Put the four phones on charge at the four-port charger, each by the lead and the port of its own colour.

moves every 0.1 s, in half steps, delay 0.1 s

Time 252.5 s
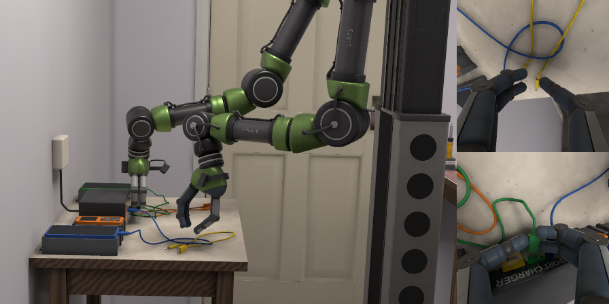C509 R441623718505592461515460409010t500486629i512512630m488515630e522539737 L480616662466594499583529452017t500518646i512484646m488484647e562548634

R488496501t500504497i500497498m500495498
R483496500500502503500t500506496i500495498m500493497
R480496500t500506496
R478496501500504503500t500506497
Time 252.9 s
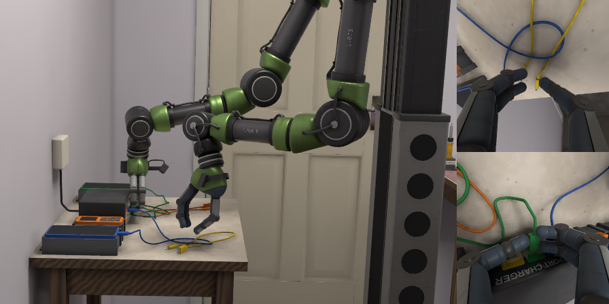C509 R440623717505592461515460409009t500487628i512512630m488514630e521539737 L480616662466594499583529452017t500518646i512484646m488484647e562548634

R481496501t500503499i500497498m500495498
R484496502500502503500t500501500i500498499m500496499
hold
hold
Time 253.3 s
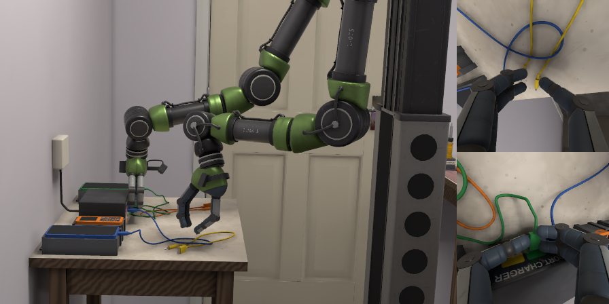C509 R439623717504592461515460409009t500488628i512513631m488514631e520538737 L480616662466594499583529452017t500518646i512484646m488484647e562548635

hold
R493498500
R502498499500500500500i500498499m500497499
R503498500t500501500i500499500m500499500
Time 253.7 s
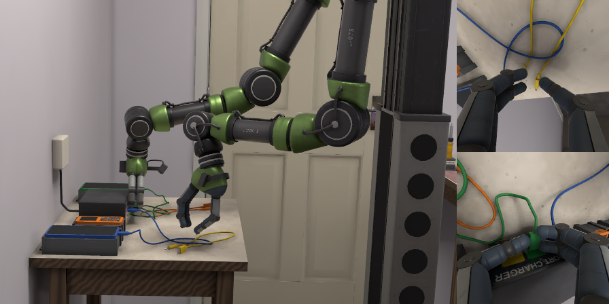C509 R439623717503592460515461409009t500488628i512513631m488515631e521539737 L480616662466594499583529452017t500518646i512484646m488484647e561548635

Rt500499500i500501500m500501500
Rt500498500i500503500m500502500
Rt500496500i500504500m500504500
hold
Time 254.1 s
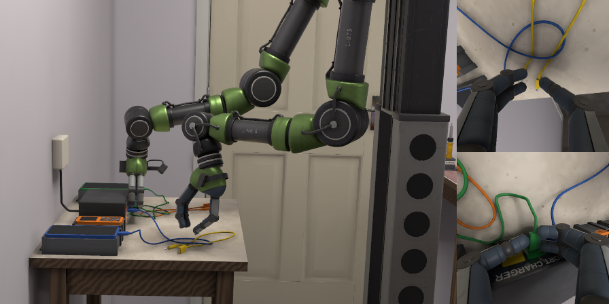C509 R439623718503592460515460409012t500486628i512515630m488516631e522539737 L480616662466594499583529452017t500518646i512484646m488484647e562548635

Ri500503500
Rm500502500
R504500499500502500500
R509500499493508498500
R516500498488514497500
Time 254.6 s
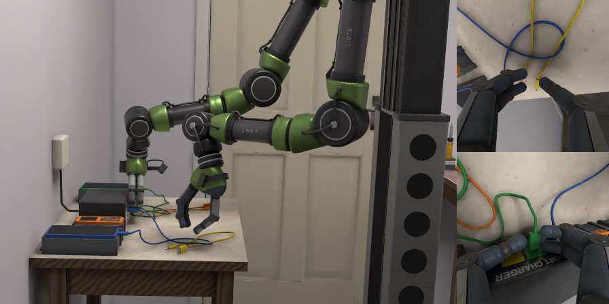C509 R439623717503592460515460409018t500483629i512518631m488519631e522539737 L480616662466594499583529452017t500518646i512484646m488484647e562548634

R522500499484518495500
R523500498482518493500t500499500m500499500
R519500499486512495500m500498500
Rt500498501
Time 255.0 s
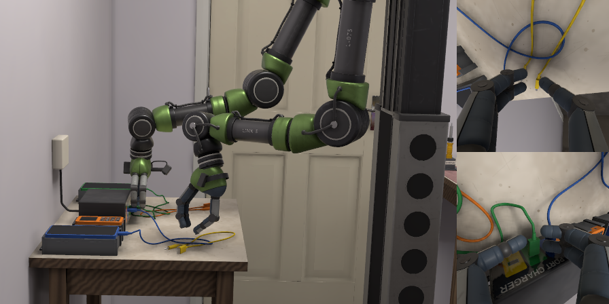C509 R442623717502588453506453412018t500483629i512518631m488519631e524540738 L480616662466594499583529452017t500518646i512484646m488484647e562548634

Ri500499500
R502498499t500503501i500496500m500496500
Rt500505500i500495500m500495500
Rt500505500i500495500m500495500
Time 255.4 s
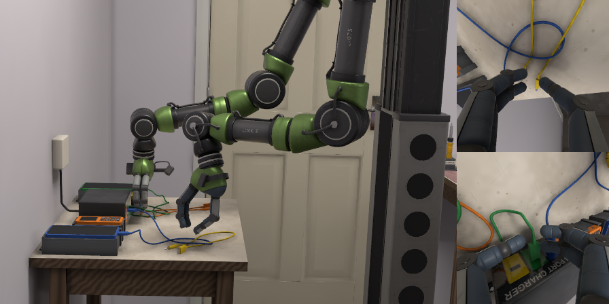C509 R443623717501587450503450413018t500482630i512517631m488517631e525541739 L480616662466594499583529452017t500518646i512484646m488484647e562548634

Rt500505500i500495500m500500499
Rt500505500i500495500
Rt500505500i500495500
Rt500505500i500495500m500501500
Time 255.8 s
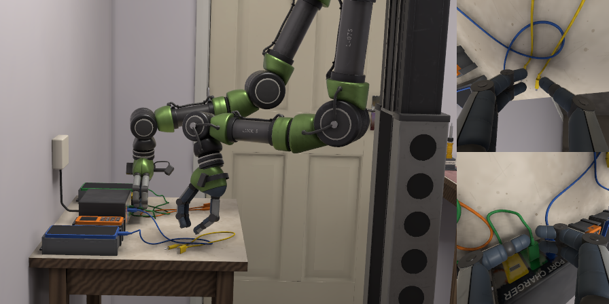C509 R443623717502587450503450413008t500488630i512511631m488515631e525541739 L480616662466594499583529452017t500518646i512484646m488484647e562548634

Rt500505500i500495500
Rt500501499i500500499m500499500
Rt500505496i500497498m500495498
Rt500507495i500495497m500493498
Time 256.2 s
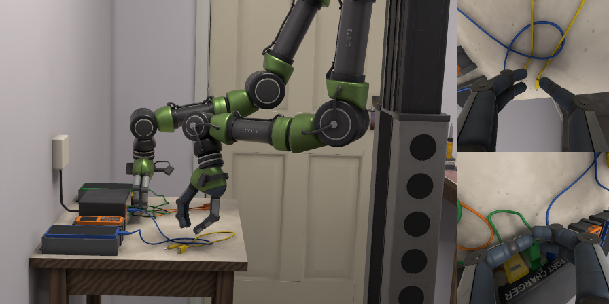C509 R443623717502587450503450413003t500492631i512507631m488517631e525541739 L480616662466594499583529452017t500518646i512484646m488484647e562548634

Ri500496498
Rt500504498i500498499m500496499
R497498500
R492496499
R489496498
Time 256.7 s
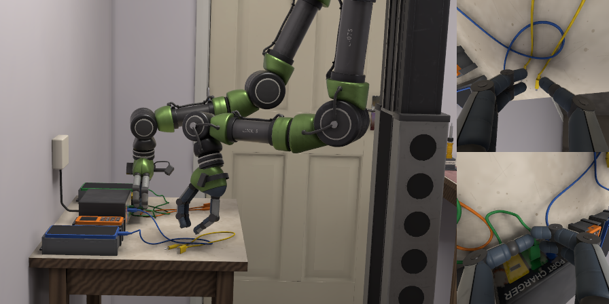C509 R443623717502587450503450413001t500493629i512506630m488515631e525541739 L480616662466594499583529452017t500518646i512484646m488484647e562548634

R484494499
R482494499
R477492499
R473492497
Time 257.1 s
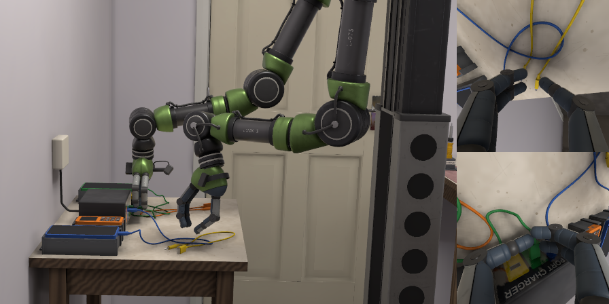C509 R442623717502587450502450413001t500493629i512506630m488515631e523540739 L480616662466594499583529452017t500518646i512484646m488484647e562548635

R472492496
R472492496
hold
hold
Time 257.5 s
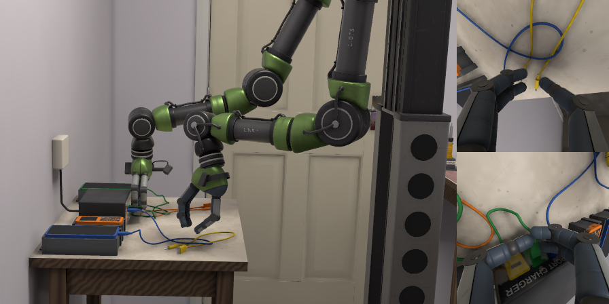C509 R442623717503587450502450413001t500492629i512505630m488515631e522539739 L481616662466594499583529452017t500518646i512484646m488484647e562548635

hold
R489496498501500502500
R500498500500500500500t500503498
R503498500t500500499i500503500m500498499
Rt500493500i500509501m500501500
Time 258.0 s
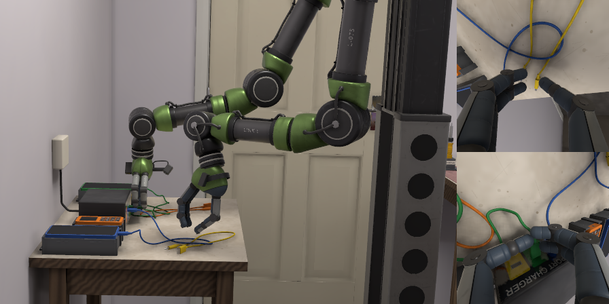C509 R442623717502587450502450413001t500492629i512505630m488515631e523540739 L480616662466594499583529452017t500518646i512484646m488484647e562548635

Rt500489500i500513501m500503500
Rt500489501m500504501
Rt500491500m500503500
Rt500496500
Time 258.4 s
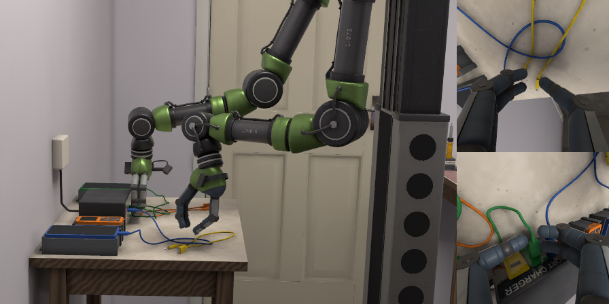C509 R442622717502587450502450413017t500483629i512516631m488517631e523540739 L480616662466594499583529452017t500518646i512484646m488484647e562548634

Rt500499500
R504498502t500501500
R506486508
R512472516
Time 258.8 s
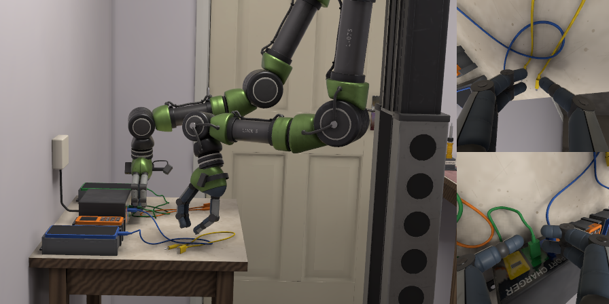C509 R442622717503587450502450413022t500479629i512518631m488519630e523540739 L480616662466594499583529452017t500518646i512484646m488484647e562548634

R521458519
R533452521
R549446516
R559446514
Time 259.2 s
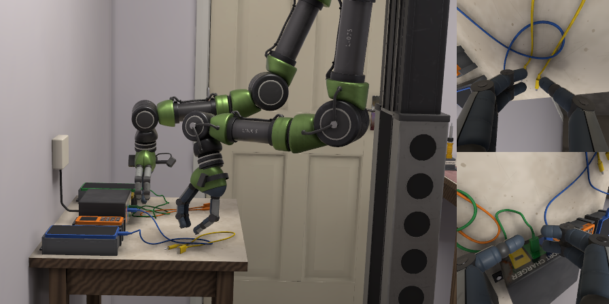C509 R445617720502587450502450413022t500480629i512519631m488519630e528542740 L480616662466594499583529452017t500518646i512484646m488484647e562548634

R548460507
hold
hold
R503500500
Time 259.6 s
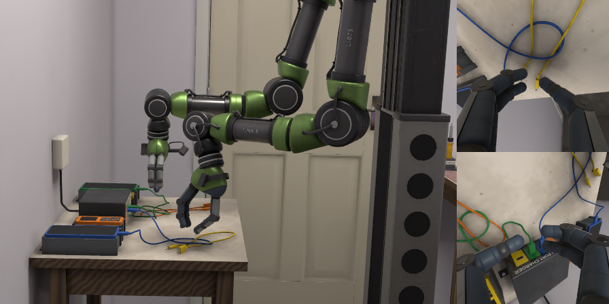C509 R453610722502587450502450413022t500480629i512519631m488519630e537545742 L480616662466594499583529452017t500518646i512484646m488484647e562548634

hold
hold
hold
hold
